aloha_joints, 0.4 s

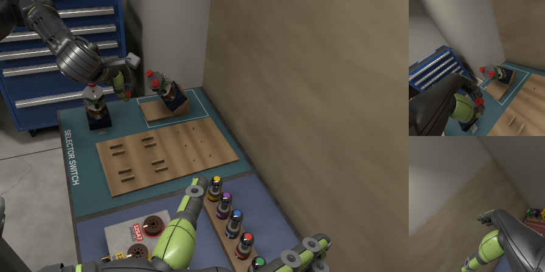R joints 43 69 1 141 -137 79 -49, 448 -293 436, 82 56 -14, 57 -82 6, 96, tips 15 -12 123, 21 106 124, 4 106 125, -13 107 122, -28 104 102. L joints 96 55 -95 130 53 -115 138, 438 294 154, 26 5 -96, -36 -92 -15, 14, tips 15 -33 124, 24 -61 125, 6 -61 125, -10 -43 56, -22 -42 51. Torso joints 423. Base. Camera 328 -418 684, 32 65 -69, 92 -37 9
[1.671, 0.967, -1.666, 2.264, 0.920, -2.011, 2.409, 0.15, 0.015, -0.033, 0.124, 0.024, -0.061, 0.125, 0.006, -0.061, 0.125, -0.010, -0.043, 0.056, -0.022, -0.042, 0.051, 0.748, 1.198, 0.011, 2.456, -2.393, 1.387, -0.860, 1.00, 0.015, -0.012, 0.123, 0.021, 0.106, 0.124, 0.004, 0.106, 0.125, -0.013, 0.107, 0.122, -0.028, 0.104, 0.102, 0.423, 0.000, 0.000, 0.000]

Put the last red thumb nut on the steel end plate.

[1.914, 1.139, -1.863, 2.266, 1.246, -1.984, 2.364, 0.00, 0.016, -0.045, 0.120, 0.023, -0.057, 0.123, 0.005, -0.055, 0.122, -0.011, -0.043, 0.055, -0.021, -0.041, 0.052, 0.749, 1.200, 0.007, 2.454, -2.394, 1.385, -0.858, 1.00, 0.015, -0.012, 0.123, 0.021, 0.106, 0.124, 0.004, 0.106, 0.125, -0.013, 0.107, 0.122, -0.028, 0.104, 0.102, 0.423, 0.000, 0.000, 0.000]
